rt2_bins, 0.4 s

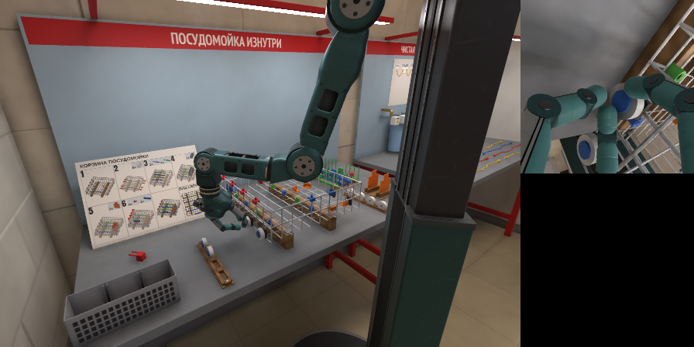R 377 -31 74, -41 -42 -81, -55 -59 59, 17, tips 0 -10 153, 23 13 152, -13 7 152. Base. Camera 105 633 505, 26 -90 -34, -96 -27 -4

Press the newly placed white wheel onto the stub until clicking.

0 128 128 128 128 128 128 239 128 130 128 128 128 128 131 126 128 128 128 128
